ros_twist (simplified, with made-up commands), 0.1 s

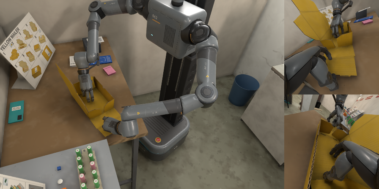R 531 -147 818, 0 1 -100, 48 88 1, 62, tips 17 6 123, 27 84 125, 6 84 124, -13 41 66. L 562 123 814, -19 -23 -95, -41 90 -14, 31, tips 16 -14 108, 27 -78 109, 6 -44 75, -13 -40 67. Base. Camera 909 672 1743, -49 -49 -72, -75 66 5

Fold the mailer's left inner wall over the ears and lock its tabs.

right_twist: {linear: {x: 0.000, y: 0.000, z: 0.000}, angular: {x: 0.00, y: 0.00, z: 0.00}}
right_gripper: {position: 0.058}
right_thumb: {thumb_x: 0.000, thumb_y: 0.000, thumb_z: 0.000}
right_index: {index_x: 0.000, index_y: 0.000, index_z: 0.000}
right_middle: {middle_x: 0.000, middle_y: 0.000, middle_z: 0.000}
right_ring: {ring_x: 0.000, ring_y: 0.000, ring_z: 0.000}
left_twist: {linear: {x: -0.001, y: -0.007, z: 0.023}, angular: {x: 0.02, y: -0.23, z: -0.01}}
left_gripper: {position: 0.029}
left_thumb: {thumb_x: 0.000, thumb_y: 0.000, thumb_z: 0.000}
left_index: {index_x: 0.000, index_y: 0.000, index_z: 0.000}
left_middle: {middle_x: 0.000, middle_y: 0.000, middle_z: 0.000}
left_ring: {ring_x: 0.000, ring_y: 0.000, ring_z: 0.000}
cmd_vel: {linear: {x: 0.000, y: 0.000}, angular: {z: 0.00}}
